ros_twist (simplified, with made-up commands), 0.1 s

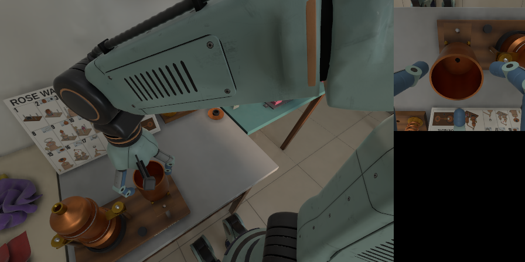R 271 178 234, 1 0 -100, 50 87 0, 89, tips 0 -53 146, 45 26 146, -45 26 146. Base. Camera 43 170 627, 53 -33 -78, -52 -85 0

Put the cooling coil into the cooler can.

twist: {linear: {x: 0.022, y: -0.013, z: 0.041}, angular: {x: 0.00, y: 0.00, z: 0.00}}
gripper: {position: 0.085}
thumb: {thumb_x: 0.000, thumb_y: 0.058, thumb_z: 0.000}
index: {index_x: -0.054, index_y: -0.030, index_z: 0.000}
middle: {middle_x: 0.053, middle_y: -0.035, middle_z: 0.002}
cmd_vel: {linear: {x: 0.000, y: 0.000}, angular: {z: 0.00}}
